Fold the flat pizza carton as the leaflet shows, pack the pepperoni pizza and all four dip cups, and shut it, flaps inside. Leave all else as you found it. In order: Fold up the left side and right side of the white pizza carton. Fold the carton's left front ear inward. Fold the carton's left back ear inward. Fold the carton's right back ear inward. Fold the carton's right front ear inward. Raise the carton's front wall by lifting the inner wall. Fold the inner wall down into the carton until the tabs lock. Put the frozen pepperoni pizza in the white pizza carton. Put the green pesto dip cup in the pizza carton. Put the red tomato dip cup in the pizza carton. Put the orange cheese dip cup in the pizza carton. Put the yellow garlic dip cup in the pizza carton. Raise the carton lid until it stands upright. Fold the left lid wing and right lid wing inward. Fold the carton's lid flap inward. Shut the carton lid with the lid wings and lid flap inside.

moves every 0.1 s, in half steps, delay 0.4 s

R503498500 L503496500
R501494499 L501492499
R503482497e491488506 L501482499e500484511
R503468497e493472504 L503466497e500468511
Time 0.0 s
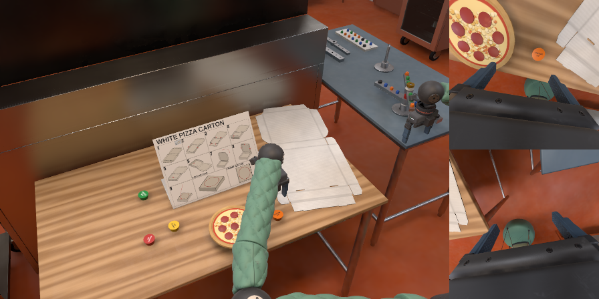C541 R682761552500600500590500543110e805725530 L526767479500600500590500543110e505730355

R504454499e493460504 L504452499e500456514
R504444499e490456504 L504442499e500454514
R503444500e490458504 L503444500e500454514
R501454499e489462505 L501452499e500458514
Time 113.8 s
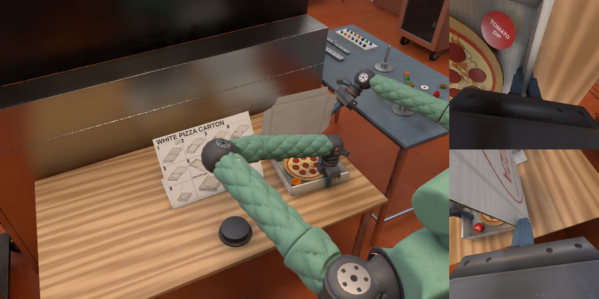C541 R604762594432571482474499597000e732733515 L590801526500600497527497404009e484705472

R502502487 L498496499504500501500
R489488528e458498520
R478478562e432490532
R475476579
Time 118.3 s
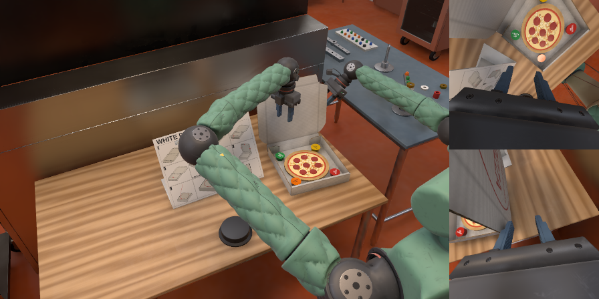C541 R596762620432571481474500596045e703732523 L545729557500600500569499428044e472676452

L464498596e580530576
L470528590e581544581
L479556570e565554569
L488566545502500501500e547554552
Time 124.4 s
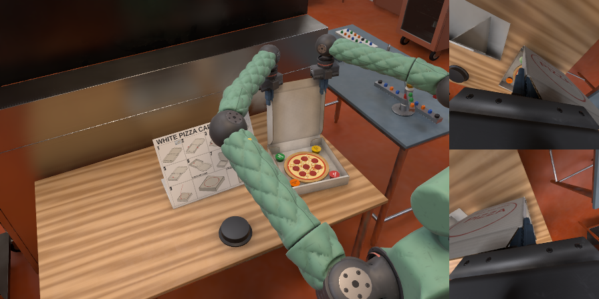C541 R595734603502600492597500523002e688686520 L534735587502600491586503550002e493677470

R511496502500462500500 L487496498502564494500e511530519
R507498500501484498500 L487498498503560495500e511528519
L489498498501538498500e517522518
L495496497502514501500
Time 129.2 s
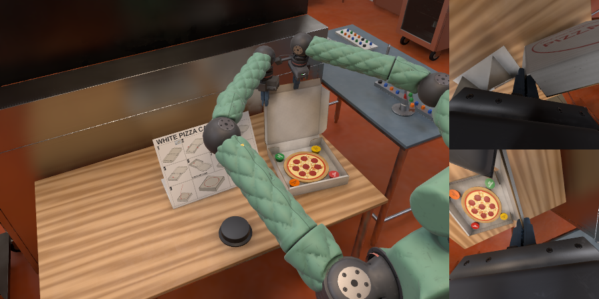C541 R563723599495597523478477595002e671682519 L530735587502600493593495465002e489682469

R503502495570500517500
R505502496568500516500 L502496497497500501500
R505502496568502516500
R504502498568502516500e492556519
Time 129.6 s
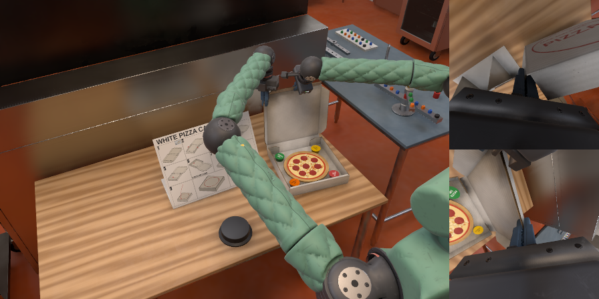C541 R563723598483568571484427566002e693677517 L530735587502600493593495465002e489682469

R503502499568502516500
R503500499571502515500e471572522
R503500499573502516500
R502498501570504517500e449574519
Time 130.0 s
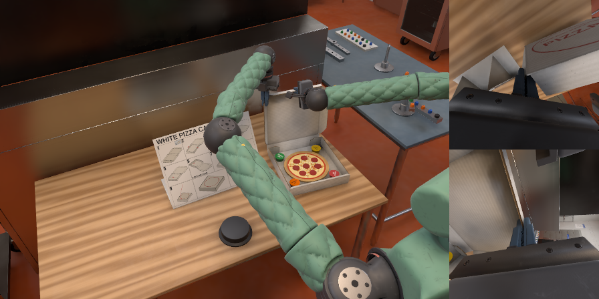C541 R563725597477524594495403523002e697683519 L530735587502600492593495465002e489682469

R502498501570504517500
R502498501570504517500e431568515
R503496499532504509500
R503490499477504495500
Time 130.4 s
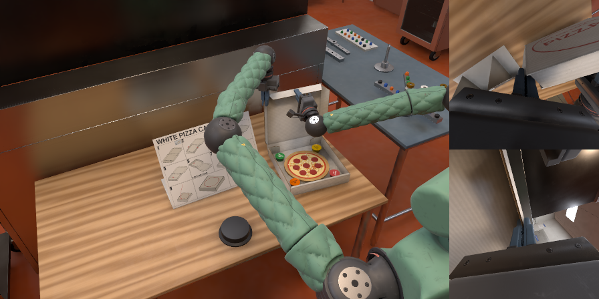C541 R563726597476473593507404474002e693696522 L530735587502600492593495465002e489682470

R505484496442504486500e532462492
R507484497432502484500e531452489
R504486501432502484500e522450488
R503488502432502484500e513450487
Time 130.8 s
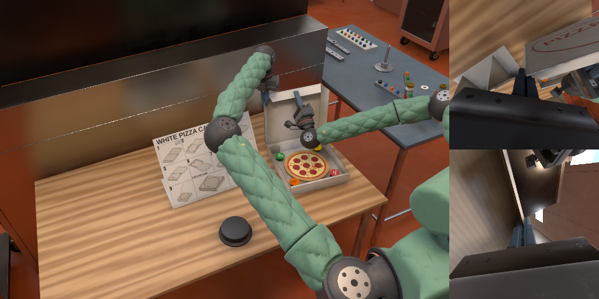C541 R563727598479450584512413451002e687702524 L530735587502600491593495465002e490682470

R503492502452500490500e503470492
Re496496499 L503498499
hold
R503494499502500501500
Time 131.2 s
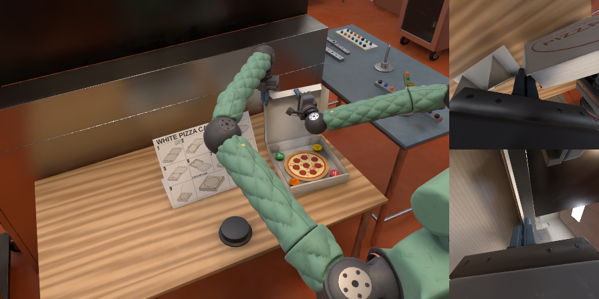C541 R563725597477506597498400505002e696687520 L530735587502600492593495465002e489682469

R504494498
R504494498500500500540
R504494498502500501540
R503494499502500501540
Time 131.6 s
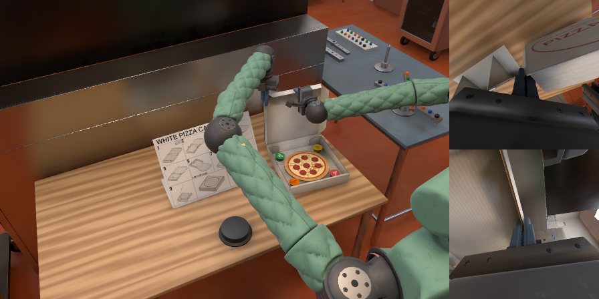C541 R563725597477515596496401514002e696685519 L530735587502600491593495465002e490682470

R501498498502500501540
R501498498500500500540
R502498497500500500528
hold
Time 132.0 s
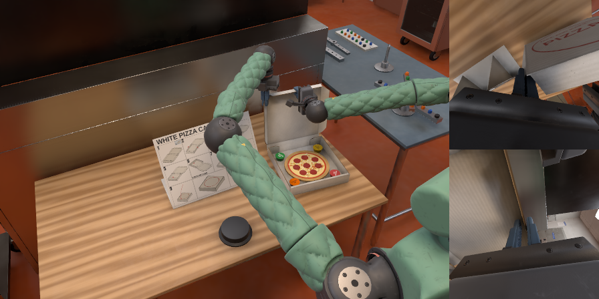C541 R563724597478515596496401514023e697685519 L530735587502600491593495465002e489682470

hold
hold
R507486474489498498500
R517470442476496494500
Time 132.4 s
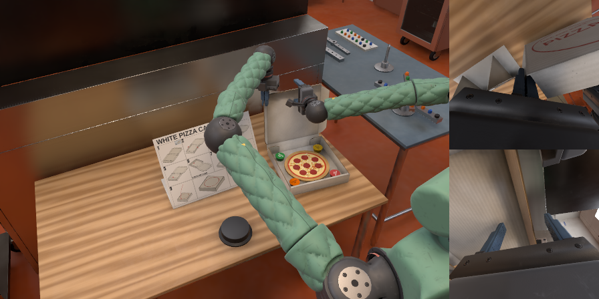C541 R563725597478515596496401514080e696685519 L530735587502600491593495465002e490682470

R525452443459498490500e532476487
R531446470445500486500e523482491
R534446496434500484500
R534446503432500484500
R532454506439508491500
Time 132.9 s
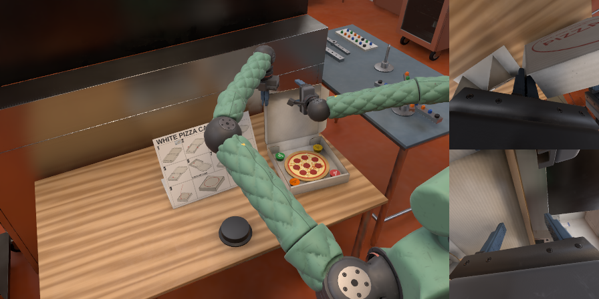C541 R565723592477523595494403522080e700682518 L530735587502600491593495465002e490682470

R531466511450522501500
R534480517460538507500e455502507
R535490523471554512500e452504507
R534498529477562516500e450510511
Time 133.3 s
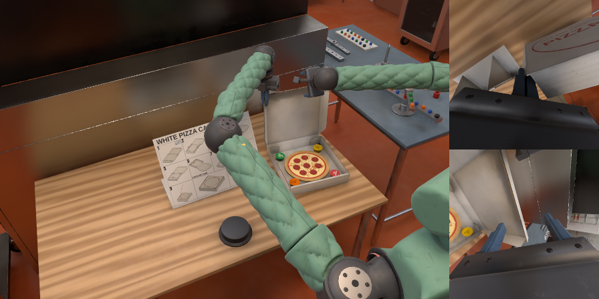C541 R571712589482563576484422561080e704674515 L530735587502600491593495465002e489682470

R533504531482564517500
R534504532482566517500
R533504531480564516500
R533504531480564516500e447516508
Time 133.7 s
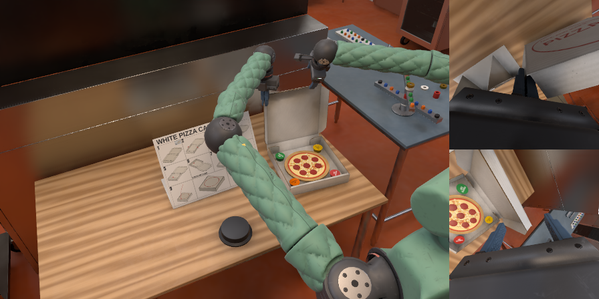C541 R578707594496583555511445583080e697672515 L530735587502600491593495465002e490682470

R532504528482564517500e446508506
R532502528482566517500e441516510
R531502530481564519500e444530513
R528504530479564517500e439534513
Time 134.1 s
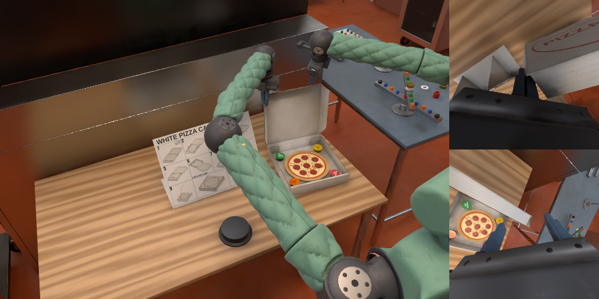C541 R584709600508590543550459576080e692674516 L530735587502600491593495465002e490682470

R526504529480564516500
R524506525480564516500
R522510521482564517500
R517528518484552513500
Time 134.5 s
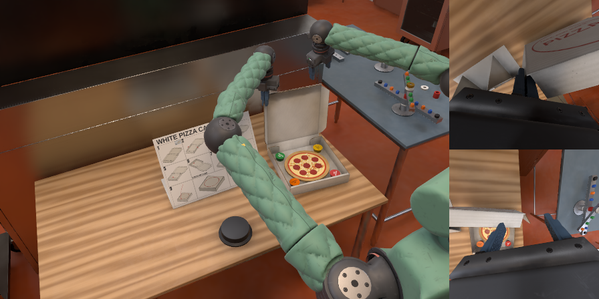C541 R590710606512596525584477549080e685674517 L530735587502600491593495465002e489682470

R510550514490532508500
R504576505495514504500e475552512
R499590494499506502500e492554512
R499584476e510548511
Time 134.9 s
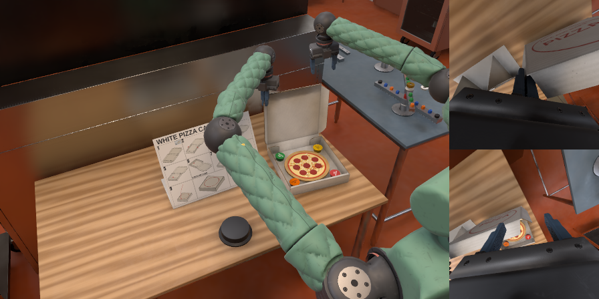C541 R594712613507600505599492508080e678680518 L530735587502600491593495465002e489682470

R508568455
R514538457
R510516473
hold
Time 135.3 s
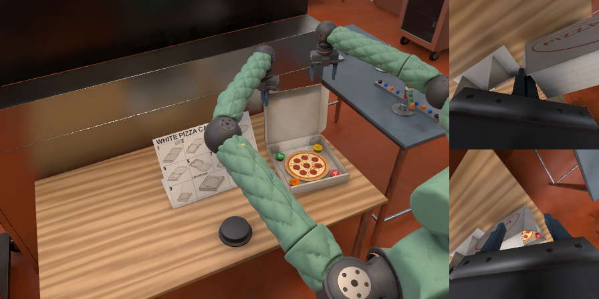C541 R595727614504600499600496493080e679687521 L530735587502600491593495465002e489682470

hold
L498498499500500500518
hold
hold
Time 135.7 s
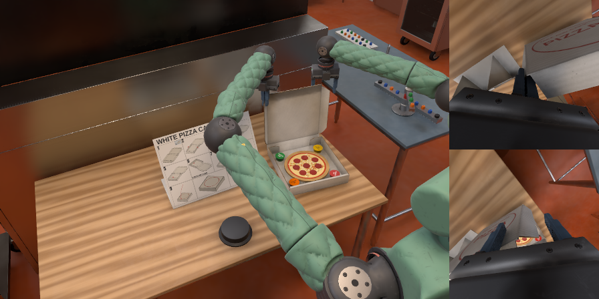C541 R596737608504600500600496492080e689691522 L530735587502600492593495465002e489682469

L502496497
hold
L504470498
L504432498
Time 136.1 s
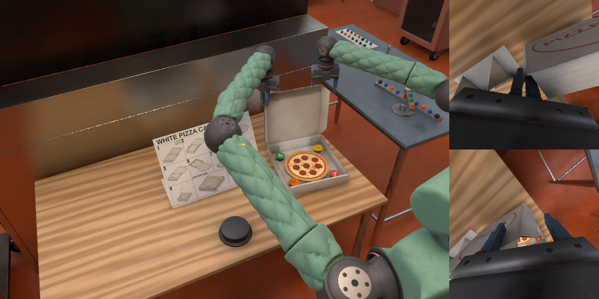C541 R596737608504600499600496492080e689691522 L530735587502600491593495465018e489682470

L502414501500492500500e540482519
L496430507501480503500e545484522
L493454510502464504500e540494523
L492472512504452505500e535502523
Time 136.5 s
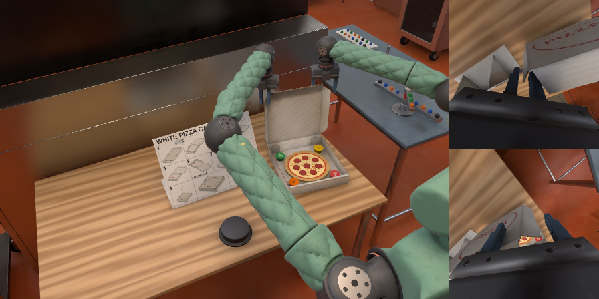C541 R596737608504600500600496493080e689691522 L530732587502600492593495465020e490681469

L490482512506444506500e531504522
L491484513505442508500e535504523
L491484513503444507500e540504526
R502496497 L491486513504444505500
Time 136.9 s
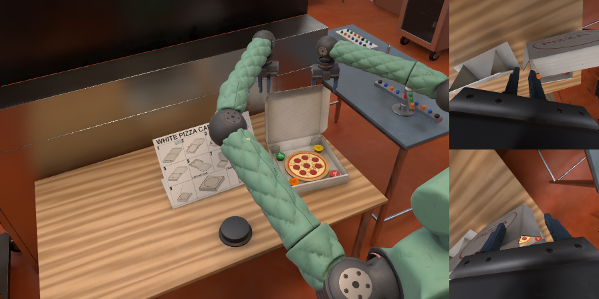C541 R596737608504600500600496493080e688691522 L529719589502600493599497487020e494674470

L490486512506444506500
L489486514505442508500
L492488509504458505500
L498494503502480501500
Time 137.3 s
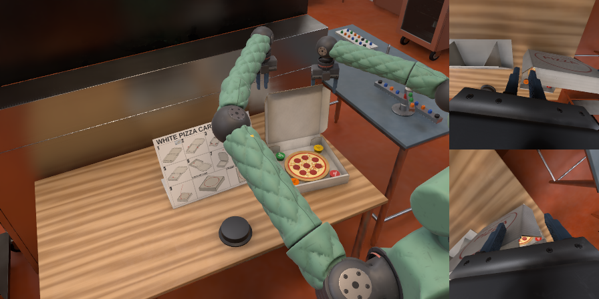C541 R596737608504600500600496493080e689691522 L527717592500600496597501522020e496672470

hold
hold
L504502498500500500540
L509534504500502500540e528530530
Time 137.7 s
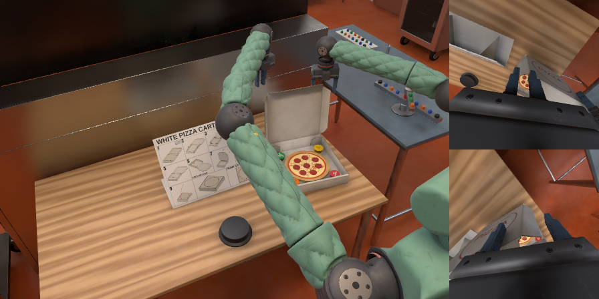C541 R596737608504600500600496493080e688691522 L525715595497600498584503554020e499671471

L515568510502504501540e524544532
L517584506502504501540e515554531
L518580495500502500540e505552525
L517562473501502498540e489536510
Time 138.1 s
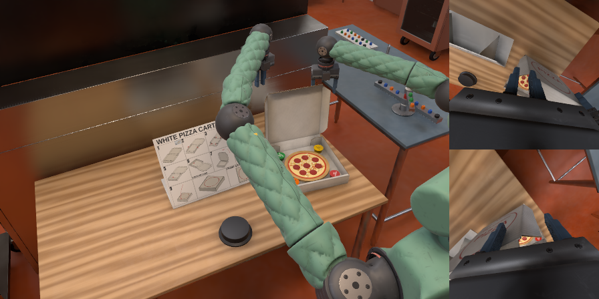C541 R596737608504600500600496493080e689691522 L525716595497600498584503555020e499671471

R501494491502500501500 L516542453501502498540
R498492463502500504500 L528516439502500497522
R495490435502502508500 L541498436504500493500
R495492420501504510500e542512498 L550490437505500492500e473500483
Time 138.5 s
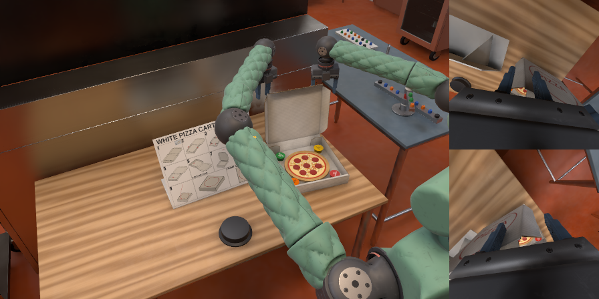C541 R596737608504600499600496493080e688691522 L528733596497600498585503553047e498677473

R494496422500504512500e537510498 L551492440505500492500e478500486
R486498429501500510500 L552494446503500492500e487504491
R480502435499498509500 L551500452503502492500e491510496
R480504432499498509500 L545506448503502492500e486512493
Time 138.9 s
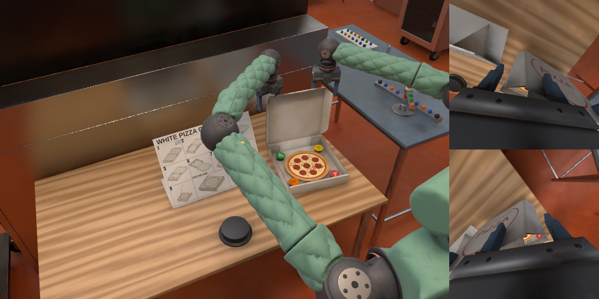C541 R595736599500600501600500492080e695691521 L535737584500600501585499552080e488676466

R488510427499498509500 L539510440504502491500e475514486
R501516422500496512500 L534516429505504489500e465520477
R507522419498496513500 L530522424506506487500e460524474
R512530422498494513500 L526530426505506489500
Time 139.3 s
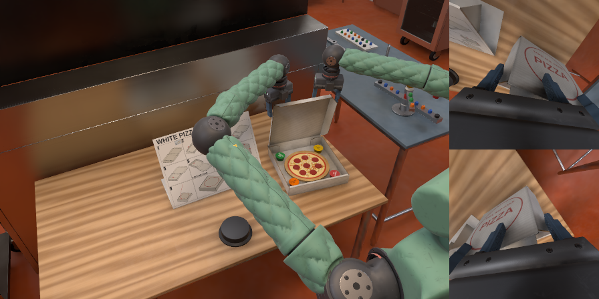C541 R592736585494600501599506491081e705691520 L544737574505600504585494552081e481674460

R512536427498494513500 L521538430505506489500
R513546429498492513500 L521548435505508489500
R512552434500492512500 L519552438505508489500e465540480
R510556440500490512500 L518556443504510491500e471542486
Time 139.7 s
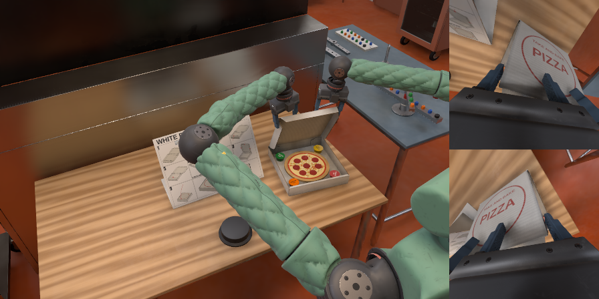C541 R594741568486599502599514495081e718695517 L551742558513599508586485548081e470676450

R511562443498490511500 L516560446504510491500e474542488
R508564451499490509500 L514562452504512491500
R507562457500490507500e518544498 L513560458503512492500
R505562463498488506500e513540499 L512562463502510494500
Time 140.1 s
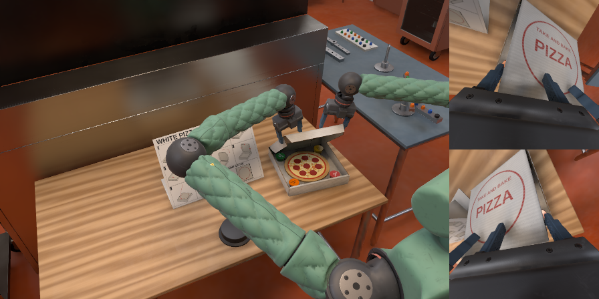C541 R596750556478598501598522499081e727701516 L553751547519598510587479544081e463680445

R505560467498490506500e510540499 L511558469502510494500
R503538478499494504500 L509536479
L505512492
hold
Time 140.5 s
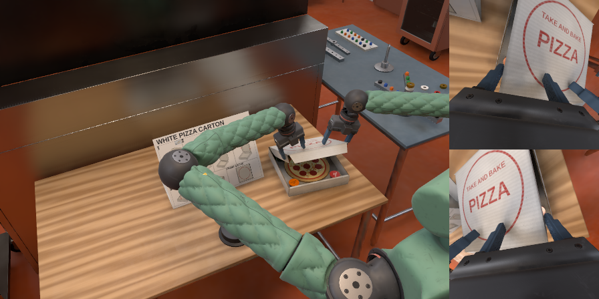C541 R598765546472596498596528507081e736710514 L556766536525596511589472536081e456689440

hold
hold
R516494487499512497500 L485478512
R532490476498524492500 L471460526
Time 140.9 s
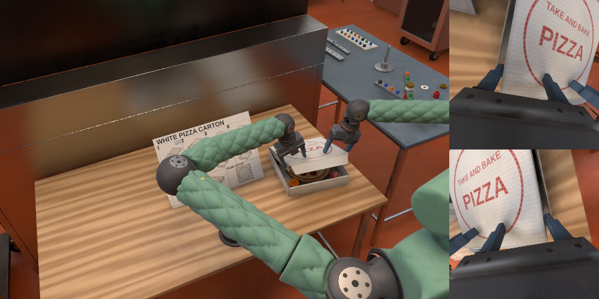C541 R599770543471596498595529510081e737713513 L557771534527596511590471533081e455692439

R537490472498538484500 L475456553499500502500
R530490479498544482500 L494474575498502506500e548494562
R523490484498548482500 L511502593497506512500e571496589
R517492485496550483500 L522524598496506514500e585504601
R509494479495550485500 L527534598495506516500e590512599
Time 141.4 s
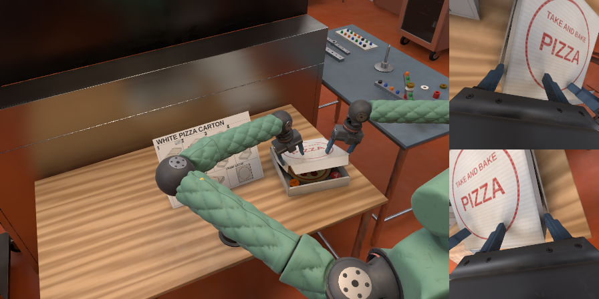C541 R603769540474597500597526499080e740710512 L553766537527596510590471533080e455691439

R500492474494550487500 L527532598496506517500
R495494475493550488500e462484514 L527530594498506518500
R489494476493550488500e457482515 L525532593498506518500
R480498480494552491500 L526532596496508517500
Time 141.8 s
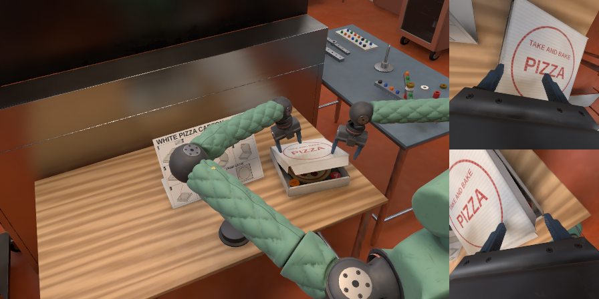C541 R607768537488599504593513465080e737704512 L555768557520598506593479531080e470690457

R470502483494552494500 L523534596497506515500
R460504488495550497500 L520542582498506513500e606546572
R454506489497550498500 L515552562500504512500
R441506488498540499500 L507564533500502507500
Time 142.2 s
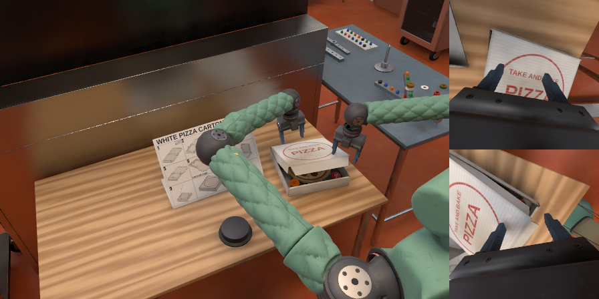C541 R605767532498600502575503434080e730700514 L560775577509600502596491527080e490694474

R424506481498528499500e418502523 L502574511
R408504480500512500500 L499562487
R405506481504504501500 L503538473e504526505
R433514492508500503500 L504516476
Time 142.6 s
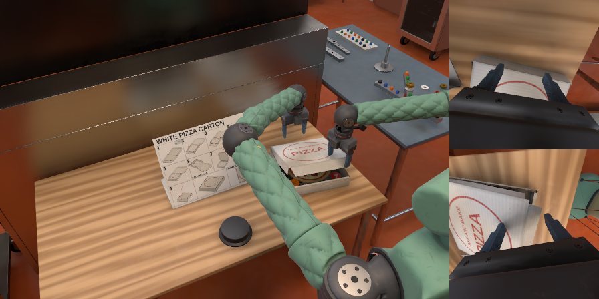C541 R597769531500600499546499411080e720699518 L565785593500600500597500523080e505701484

R475522510509498504500
R496528521507500504500
R497526522507500504500
R495524523
